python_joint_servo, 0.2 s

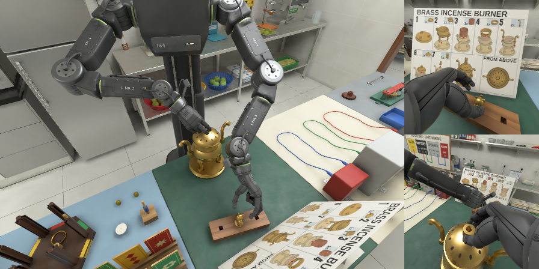R joints 65 29 -97 115 28 -42 90, 401 93 225, -21 49 -85, 89 45 4, 24, tips 11 23 104, 18 60 107, 2 59 108, -8 34 56, -18 32 50. L joints 49 28 -80 63 -2 -44 147, 668 195 94, 54 -39 -74, -59 -81 0, 46, tips 13 -10 105, 19 -69 106, 5 -68 105, -8 -33 56, -17 -33 50. Torso joints 879. Base. Camera 942 69 705, -72 1 -69, 5 100 -4
right.servo_j([1.130, 0.506, -1.694, 2.009, 0.492, -0.731, 1.571])
right.gripper.move(0.024)
right.move_thumb(0.011, 0.023, 0.104)
right.move_index(0.018, 0.060, 0.107)
right.move_middle(0.002, 0.059, 0.108)
right.move_ring(-0.008, 0.034, 0.056)
right.move_little(-0.018, 0.032, 0.050)
left.servo_j([0.852, 0.492, -1.405, 1.097, -0.030, -0.772, 2.557])
left.gripper.move(0.046)
left.move_thumb(0.013, -0.010, 0.105)
left.move_index(0.019, -0.069, 0.106)
left.move_middle(0.005, -0.068, 0.105)
left.move_ring(-0.008, -0.033, 0.056)
left.move_little(-0.017, -0.033, 0.050)
torso.move(0.879)
base.move(0.000, 0.000, 0.000)

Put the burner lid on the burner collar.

right.servo_j([1.174, 0.526, -1.686, 2.044, 0.543, -0.744, 1.564])
right.gripper.move(0.039)
right.move_thumb(0.012, 0.013, 0.104)
right.move_index(0.018, 0.068, 0.106)
right.move_middle(0.004, 0.068, 0.106)
right.move_ring(-0.008, 0.034, 0.055)
left.servo_j([0.834, 0.369, -1.405, 0.873, -0.090, -0.679, 2.614])
left.move_thumb(0.013, -0.011, 0.105)
left.move_index(0.020, -0.069, 0.106)
left.move_little(-0.018, -0.032, 0.050)
